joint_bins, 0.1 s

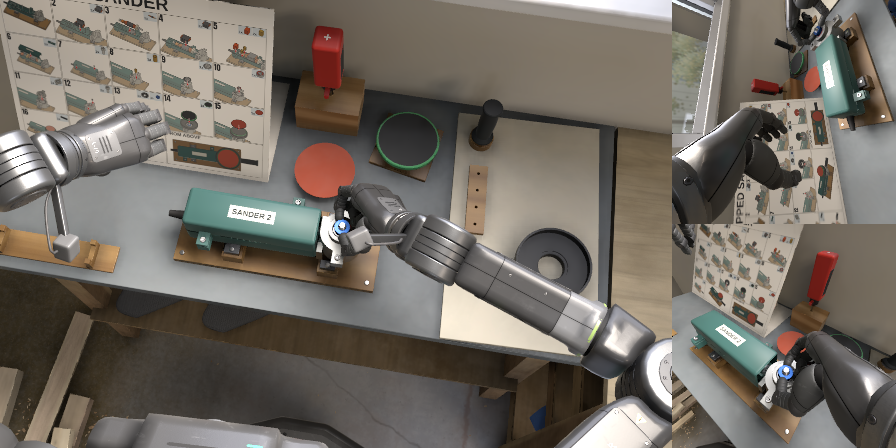R joints 85 47 -89 115 64 -44 69, 463 -38 101, -15 48 -87, 95 30 0, 9, tips 17 29 106, 18 62 107, 6 44 65, -10 42 57, -21 42 52. L joints 136 68 -122 120 85 -46 -14, 485 258 222, 44 25 -86, -49 87 0, 63, tips 15 -8 124, 21 -86 126, 4 -86 126, -12 -86 121, -28 -88 109. Torso joints 257. Base. Camera 72 -94 1143, 36 5 -93, 16 -99 0

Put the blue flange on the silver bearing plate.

128 128 128 128 128 128 128 19 128 128 128 128 129 129 128 128 128 128 128 128 128 128 128 128 128 128 128 128 128 128 168 128 128 128 128 128 128 128 128 128 128 128 128 128 128 128 128 128 128 128
